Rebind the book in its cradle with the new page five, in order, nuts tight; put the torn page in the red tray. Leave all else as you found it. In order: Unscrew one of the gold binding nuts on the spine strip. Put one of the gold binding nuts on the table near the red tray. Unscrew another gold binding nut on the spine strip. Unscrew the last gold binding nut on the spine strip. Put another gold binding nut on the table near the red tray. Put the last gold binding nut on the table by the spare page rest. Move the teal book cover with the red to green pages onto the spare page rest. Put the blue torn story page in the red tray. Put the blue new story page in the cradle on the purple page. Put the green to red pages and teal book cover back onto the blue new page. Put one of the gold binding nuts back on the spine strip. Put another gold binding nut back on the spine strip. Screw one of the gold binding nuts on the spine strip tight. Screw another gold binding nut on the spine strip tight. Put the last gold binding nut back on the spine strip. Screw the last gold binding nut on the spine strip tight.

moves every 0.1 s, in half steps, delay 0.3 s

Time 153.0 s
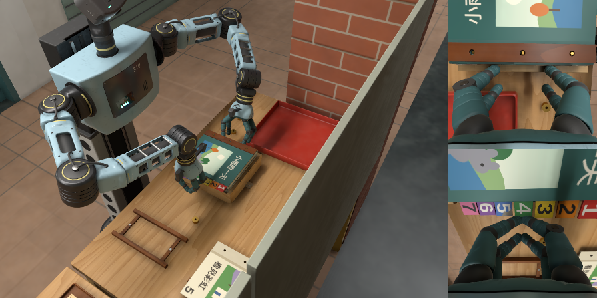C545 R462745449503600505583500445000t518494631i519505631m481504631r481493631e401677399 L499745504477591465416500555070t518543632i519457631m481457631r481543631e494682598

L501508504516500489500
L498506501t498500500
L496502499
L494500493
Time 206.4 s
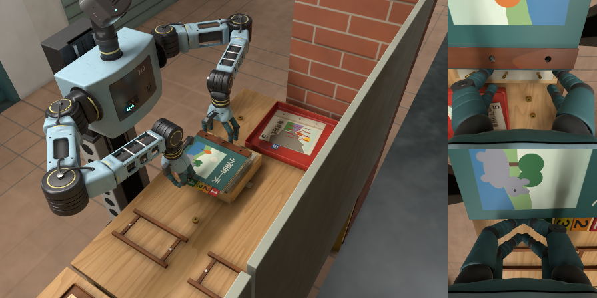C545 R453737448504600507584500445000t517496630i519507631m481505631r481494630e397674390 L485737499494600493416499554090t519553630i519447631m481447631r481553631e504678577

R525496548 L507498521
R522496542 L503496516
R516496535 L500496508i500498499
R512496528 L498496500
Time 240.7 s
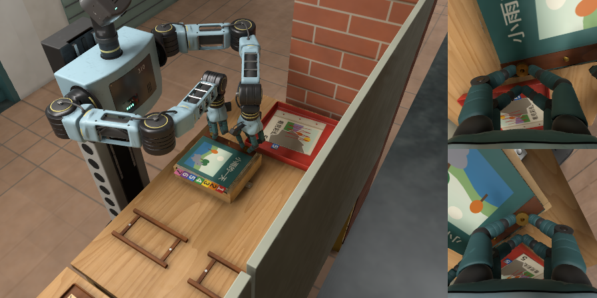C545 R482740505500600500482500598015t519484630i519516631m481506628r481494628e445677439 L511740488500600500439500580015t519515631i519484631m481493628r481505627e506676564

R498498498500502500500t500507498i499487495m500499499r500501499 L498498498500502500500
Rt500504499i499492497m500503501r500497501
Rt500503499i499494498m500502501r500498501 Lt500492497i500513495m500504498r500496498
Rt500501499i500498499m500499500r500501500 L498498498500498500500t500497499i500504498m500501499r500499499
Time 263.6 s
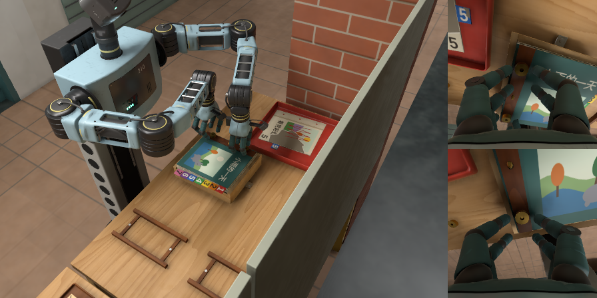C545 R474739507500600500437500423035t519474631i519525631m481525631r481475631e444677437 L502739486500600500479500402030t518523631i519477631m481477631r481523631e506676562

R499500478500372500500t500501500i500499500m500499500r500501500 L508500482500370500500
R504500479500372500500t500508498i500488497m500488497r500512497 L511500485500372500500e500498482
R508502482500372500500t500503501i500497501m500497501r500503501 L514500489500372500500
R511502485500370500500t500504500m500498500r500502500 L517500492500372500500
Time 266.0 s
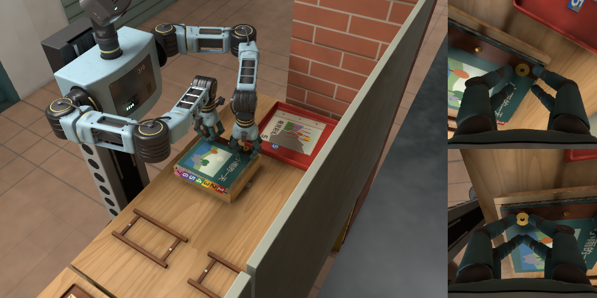C545 R474740501500600500573500432014t519485630i519516630m481506626r481495627e442676432 L506740480500600500598500481030t518523631i519477631m481477631r481523631e506678557

L486498511500606498500
L492500510500574500500e501492504
L495500505500536500500
hold
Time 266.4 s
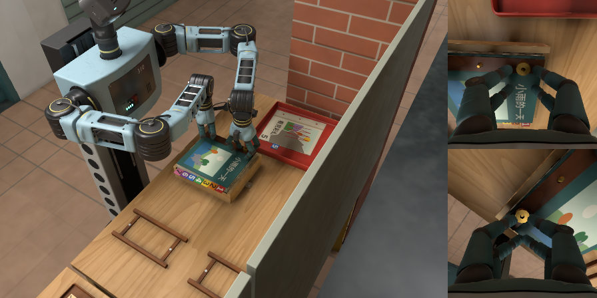C545 R472740503500600500517500401013t518485630i519514630m481506626r481495627e443676433 L504740481500600500580500440030t518523631i519477631m481477631r481523631e506678557

hold
hold
hold
hold
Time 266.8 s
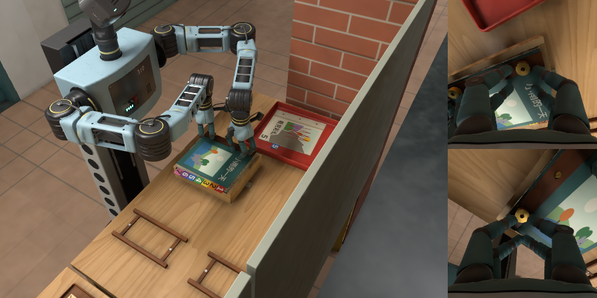C545 R472740504500600500513500401013t518485630i519514630m481506626r481495627e443677434 L503740482500600500556500417030t518523631i519477631m481477631r481523631e506677558

L500500500
L502500502
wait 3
R500500500
hold
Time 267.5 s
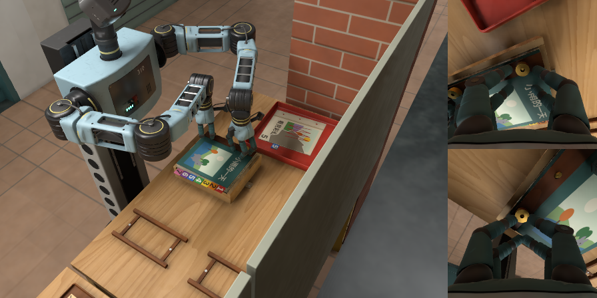C545 R472740504500600500513500401013t518485630i519515630m481506626r481495627e443677434 L503740483500600500557500418030t518523631i519477631m481477631r481523631e506677558

hold
hold
R498500500
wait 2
Rm500486492r500513493
R498500500r500513492
Rm500487492
Rr500512492
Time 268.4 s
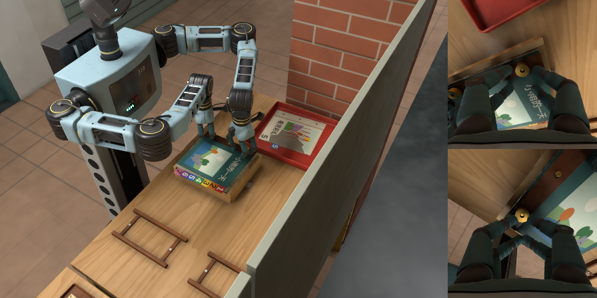C545 R471740504500600500513500401012t518486630i519515630m481506626r481495627e443677433 L503740483500600500557500418030t518523631i519477631m481477631r481523631e507677558

Rt501514493
Rm500488492r500511492
R502498500t500508497i500485494m500495496r500505496 Lt500490500i500510500m500510500r500490500
R506498499t500500501i500499499m500504500r500497500 L498500500t500498499i500504499m500503499r500497499
R510498500t500497501i500502500m500507501r500494501 L498500500t500492497i500513496m500513496r500488496
Rt500496500i500504500m500508501r500492501 Lt501500500i500505500m500504500r500496500
Rt500494500i500506500m500510502r500489502 Lt500503501i500498501m500502501r500498501
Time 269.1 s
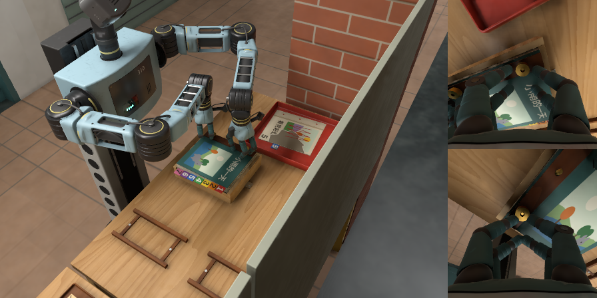C545 R471740504500600500513500401011t518487629i519514630m481506626r481494626e443677433 L503740483500600500557500418026t518521631i519478631m481479631r481521631e506677558

Rt501493500i500506500m500510503r500489503 Lm500500502r500500502
Rt501495501m500509504r500490504 Lm500501501r500498501
Rm500507503 Lt500493498i500511496m500508497r500493497
Rr500496502 Lt500486495i500522491m500518491r500483492
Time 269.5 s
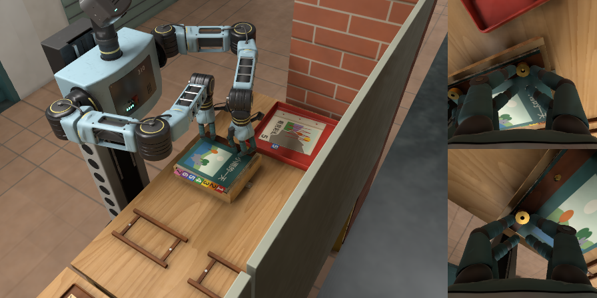C545 R473740504500600500513500401021t518482630i519519631m481514627r481486627e443677434 L503740483500600500557500418020t519519631i519483631m481487630r481514630e506677558

Lt500481492i500529485m500524486r500476486
Li500527486m500518489r500482489
Li500527486m500517490r500483490
Lr500483491
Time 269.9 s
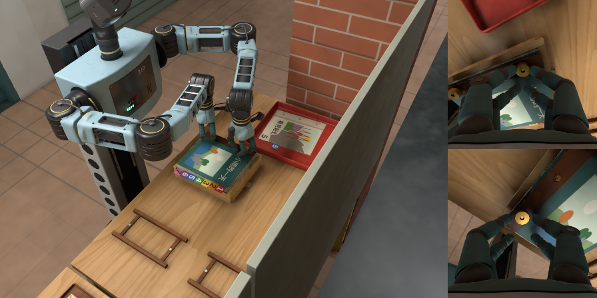C545 R473740504500600500513500401031t519476631i519523631m481523630r481477630e443677434 L503740483500600500557500418016t518517630i519485630m481493628r481508628e507677558

Rm500500501r500501500
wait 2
L496498501500518500500
L493498508500556500500
L493498514500592498500
L494498518500610498500
L496498517500614500500
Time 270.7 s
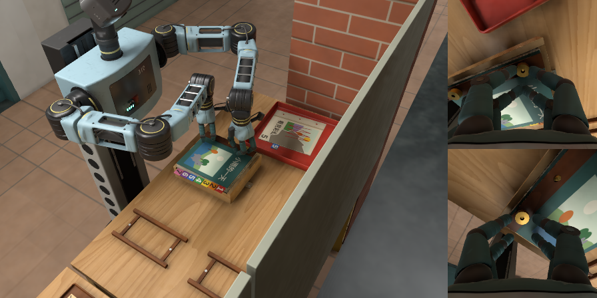C545 R473740504500600500513500401031t519476631i519523631m481524631r481477631e443677434 L503740483500600500554500416015t518516629i519485630m481495627r481506627e506677559

L500498516500616500500
L501498514500598500500
L500498508500560500500
hold
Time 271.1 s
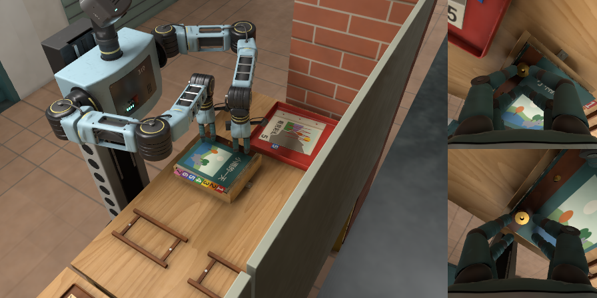C545 R473740504500600500513500401031t519476631i519523631m481524631r481477631e443677434 L502740486500600500495500400014t519516629i519486630m481495627r481506627e506677561

hold
L496498501
hold
Lt500491497i500516493m500510495r500490495
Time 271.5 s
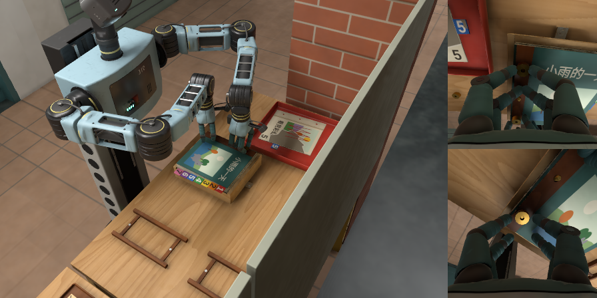C545 R473740504500600500513500401031t519476631i519523631m481524631r481477631e443677434 L503740488500600500453500412015t519516629i519485630m481495627r481506627e506677563

Lt500499500i500502500m500501500r500499500
Lt500502500i500498500m500498500r500502500
Lt500504500i500496500m500496500r500504500
R498498498 Lt500504500i500496500m500496500r500504500
Lm500497500
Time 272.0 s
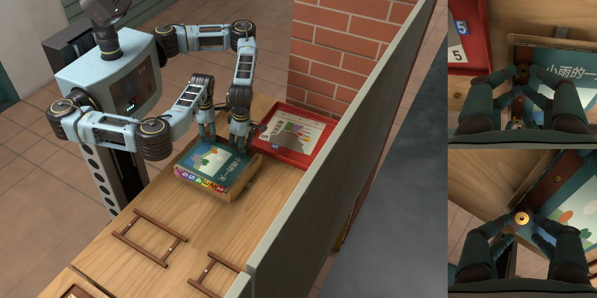C545 R473740504500600500513500401031t519476631i519523631m481524631r481477631e443677434 L503740488500600500452500412018t520518630i519484631m481494628r481507628e506677563

Lt499500501i500497500m500491502r500509502
Lt499500501i500497500m500490503r500510503
R498496498 L498496498t499501501m500490503r500510503
R498492498 L498490498m500493501
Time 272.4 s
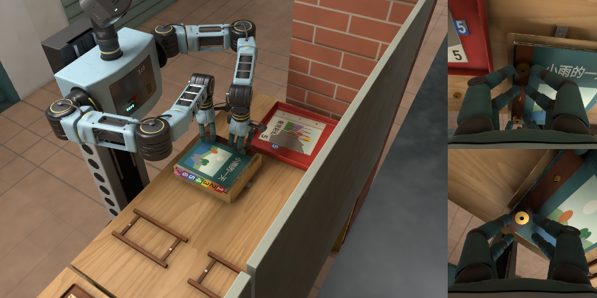C545 R473740504500600500513500401031t519476631i519523631m481524631r481477631e443677434 L503740488500600500452500412026t520522630i519480631m481490628r481511628e506677563

R498482498 L498482498i500499500m500495501r500504501
R496470501 L496470501
R488460484500506500500 L496468501
R475452450500514500500 Lr500501500e500486498
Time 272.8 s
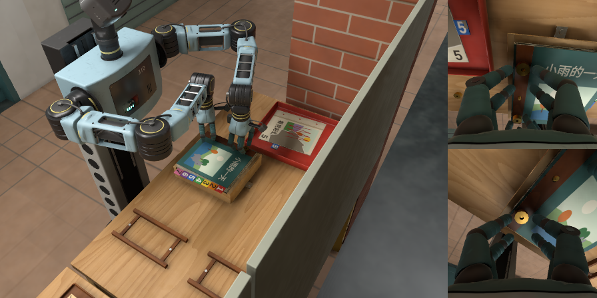C545 R473739503500600500513500401031t519476631i519523631m481524631r481477631e443676434 L503739488500600500452500412029t519522631i519478631m481479630r481521631e506677563

R461456414500520500500 L496490517500484500500
R452468394500524500500 L491496553500450500500
R448484386500526500500 L487498589500420500500
R446490385500526500500 L485498610500402500500
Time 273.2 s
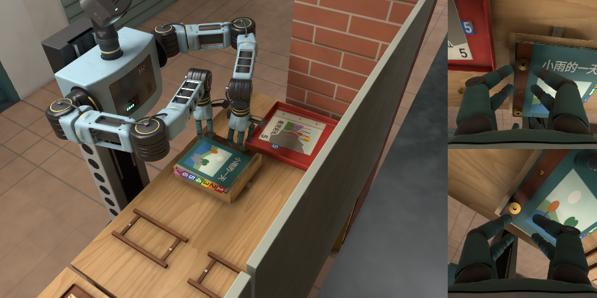C545 R470732498500600500508500400031t519476631i519523631m481524631r481477631e441673430 L503735488500600500453500412029t519523631i519477631m481477631r481522631e506675564

R446490385498526502500 L488500615502398500500
R448490383498526502500 L490500615502398502500
R448492383498526502500 L494500614502398502500
R448492383498526502500 L496500613502396502500
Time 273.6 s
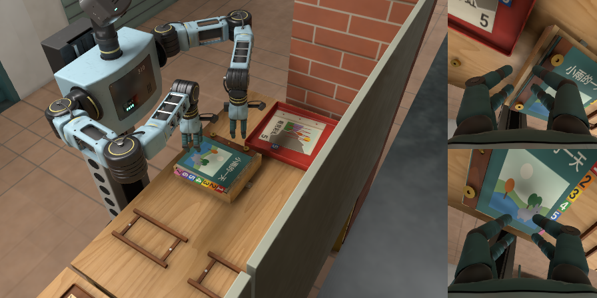C545 R460728475501600501490501401031t519476631i519523631m481524631r481477631e425671406 L501735506500600499508499400029t519523631i519477631m481477631r481523631e502675583

R448492383498528502500 L498502613502398502500
R448492383498528502500 L499510607502404502500
R448492383498526500500 L502524592502414502500
R448492383498526500500 L505540569502424502500
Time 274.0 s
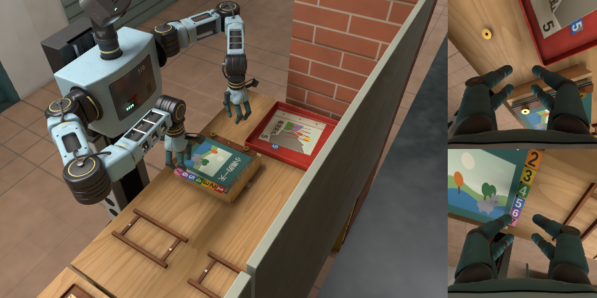C545 R451726454501600501473501404031t519476631i519523631m481524631r481477631e404671393 L500735527500600499567499426029t519523631i519477631m481477631r481523631e490676603

R456494401498522502500 L504548544502436500500
R473496441 L504548528502448500500
R489498476 L504542518502462500500
L505532513502472500500
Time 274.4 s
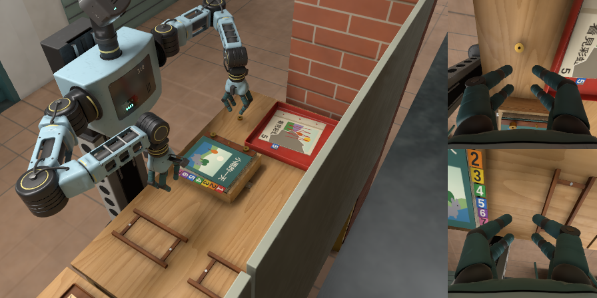C545 R443725435501600501459501409031t519476631i519523631m481524631r481477631e385672388 L501740540500600499593500462029t519523631i519477631m481477631r481523631e480677613

R500500500498500500500 L502522510502482500500
R498500500 L499510504500490500500
hold
hold
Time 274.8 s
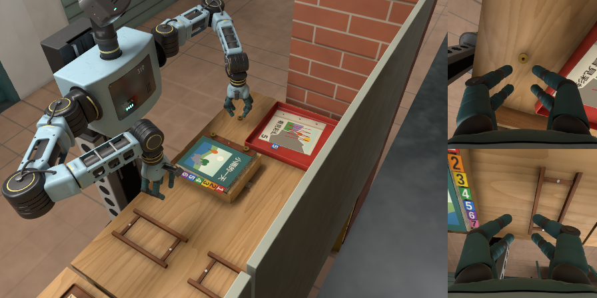C545 R441725430500600500456500410031t519476631i519523631m481524631r481477631e377673388 L502747543500600500599500486029t519523631i519477631m481477631r481523631e478677614

hold
hold
hold
hold
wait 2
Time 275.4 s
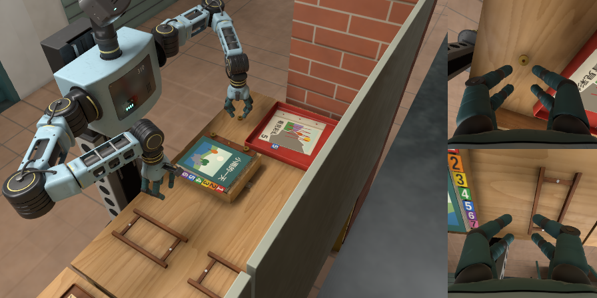C545 R441725430500600500456500410031t519476631i519523631m481524631r481477631e377673388 L502748543500600500599500488029t519523631i519477631m481477631r481523631e478678614

hold
R500498502
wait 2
R498500500
hold
L498502500
L498516502
L500532502
L500544502502500498500
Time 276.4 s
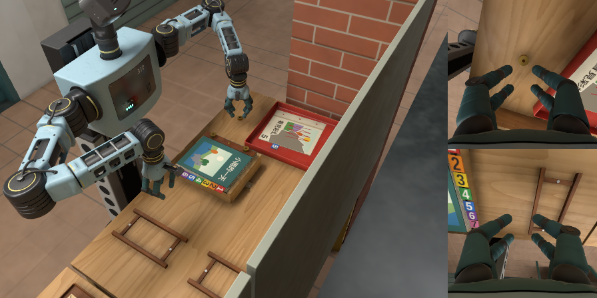C545 R441725430500600500456500410031t519476631i519523631m481524631r481477631e378673388 L502748543500600500599500488029t519523631i519477631m481477631r481523631e478678614

L500548500
L500540500
L498526500
L498514500
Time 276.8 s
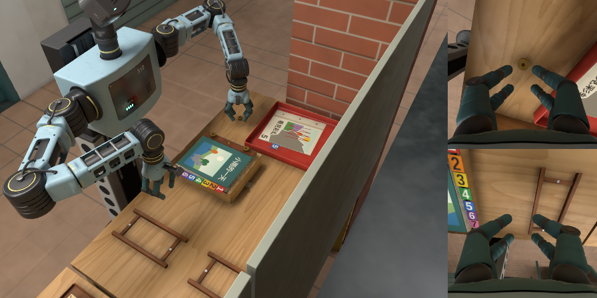C545 R441725430500600500456500410031t519476631i519523631m481524631r481477631e378673388 L502754544500600501599500488029t519523631i519477631m481477631r481523631e479678613

Lt500495500i500505500m500505500r500495500
Lt500496500i500504500m500503500r500496500
Lt500496499i500507498m500507498r500492498
Lt500495498i500509497m500510497r500490497
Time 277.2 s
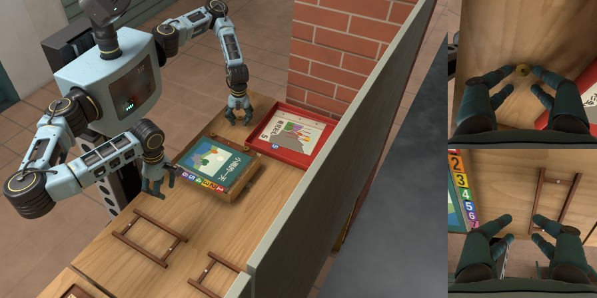C545 R441725430500600500456500410031t519476631i519523631m481524631r481477631e378673388 L502759544501600501599499488029t519522631i519477631m481477631r481523631e480679612

Li500508498
Lt500496499
hold
Lt500496499m500502500
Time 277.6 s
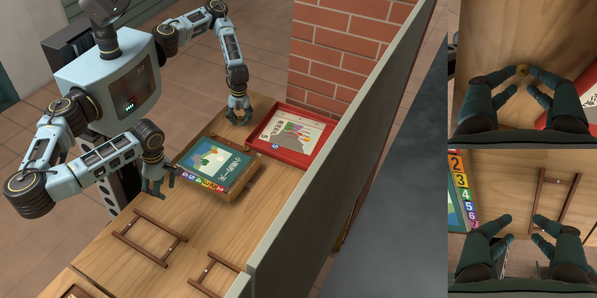C545 R441725430500600500456500410031t519476631i519523631m481524631r481477631e378673388 L502759544501600501599499488017t519517630i519484630m481485629r481514629e480679612

Lt500495499r500499500
Li500506498
hold
hold
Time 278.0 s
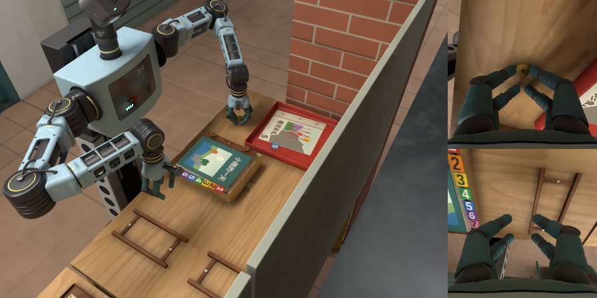C545 R441725430500600500456500410031t519476631i519523631m481524631r481477631e378673388 L502759544501600501599499488017t519517630i519484630m481489628r481511628e480679612

L498498500
L498490500
L498482500
L498466500
L498456500
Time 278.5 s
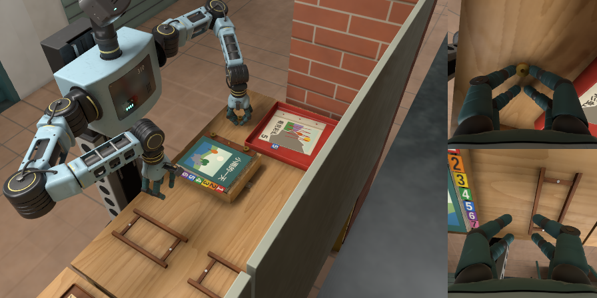C545 R441725430500600500456500410031t519476631i519523631m481524631r481477631e378673388 L502759544501600501599499488016t519516630i519484630m481490628r481510628e480679612

L498464500
L498480500
hold
hold
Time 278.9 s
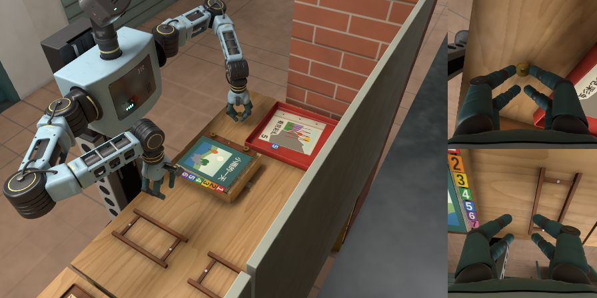C545 R441725430500600500456500410031t519476631i519523631m481524631r481477631e378673388 L502753544501600501599499488016t519516630i519484630m481490628r481510628e479678613

hold
L501456496500480500500
L503414485500458500500
L500396461500444500500
L496408437500442500500
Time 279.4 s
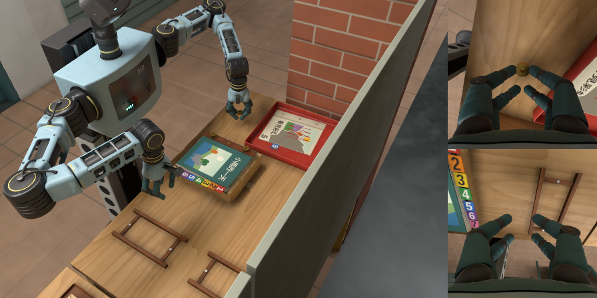C545 R441725430500600500456500410031t519476631i519523631m481524631r481477631e378673388 L502752544501600501599499488016t519516630i519484630m481490628r481510628e479678614

L494440409500440502500
L492472391500440502500
L488492382500440500500
L486498382498442500500e572500390
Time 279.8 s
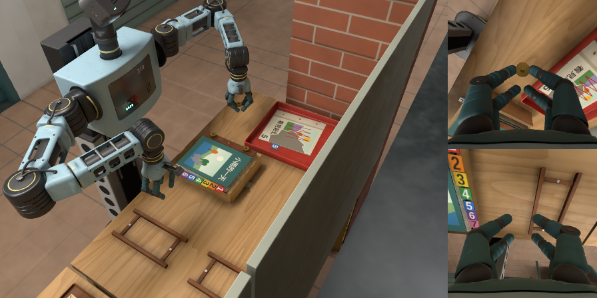C545 R441725431500600500456500410031t519476631i519523631m481524631r481477631e378673388 L503736538501600501598499518016t519516630i519484630m481490628r481510628e482677611

L485500387498444500500e559496395
L487500396498448498500
L488500408498454498500
L489500423498462498500
